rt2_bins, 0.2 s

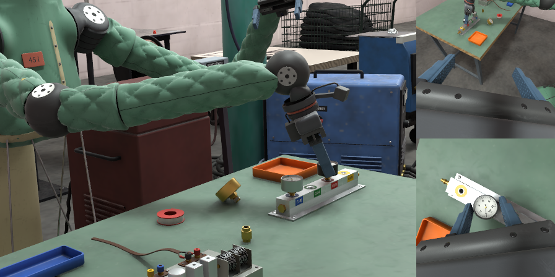R 1112 -124 914, 32 19 -93, 52 -85 0, 50. L 730 346 1167, 36 -79 -49, -93 -29 -21, 110. Camera 1709 -1352 1316, -57 79 -24, 82 58 -4

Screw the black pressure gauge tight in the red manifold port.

0 129 127 128 129 127 186 139 128 128 128 128 128 128 0
